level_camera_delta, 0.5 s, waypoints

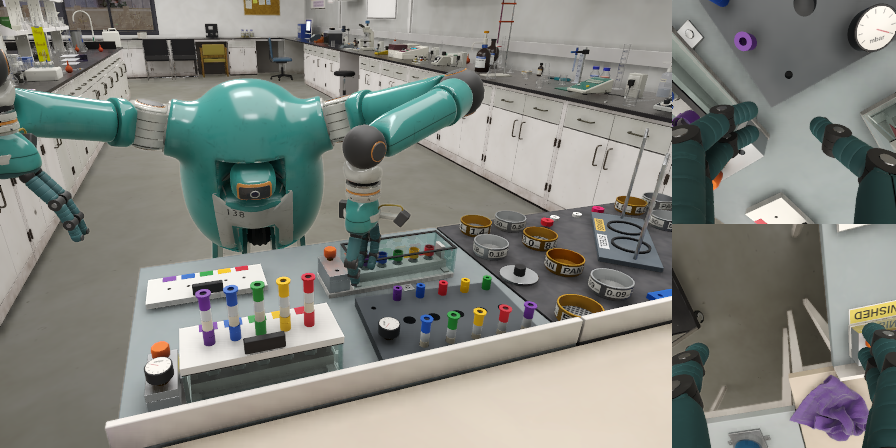R -455 290 603, 0 100 -1, 99 0 15, 126, tips 0 -75 146, 12 74 147, -12 74 147. L 48 429 738, 0 100 3, -37 3 -93, 44, tips 0 31 145, 12 -30 147, -12 -30 147. Camera 527, 0 41 91, 100 -1 0

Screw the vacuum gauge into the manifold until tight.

R500500500 L509501481501416499501t500499500i500501500m500500500
